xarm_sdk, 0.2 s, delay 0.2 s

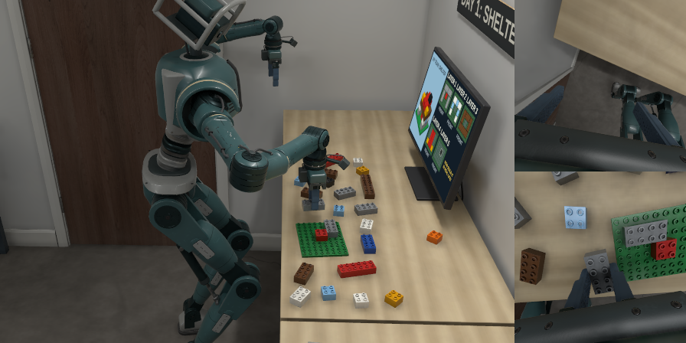R 343 -316 59, 1 0 -100, -3 -100 0, 31. L 332 399 201, 1 0 -100, 0 -100 0, 110. Base. Camera 3 -1720 934, 11 87 -47, 99 -13 -1
right.set_servo_cartesian([343.2, -315.8, 58.6, 179.9, -0.5, -1.7])
right.set_gripper_position(236)
left.set_servo_cartesian([332.0, 398.7, 201.5, -179.9, -0.3, 0.0])
left.set_gripper_position(850)
base.move(0.0, 0.0, 0.0)

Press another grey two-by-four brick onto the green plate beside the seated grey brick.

right.set_servo_cartesian([328.6, -373.6, 62.1, 179.5, 0.0, -4.1])
right.set_gripper_position(0)
left.set_servo_cartesian([331.8, 398.4, 201.7, -179.9, -0.4, 0.0])
base.move(-0.1, 0.0, 0.0)
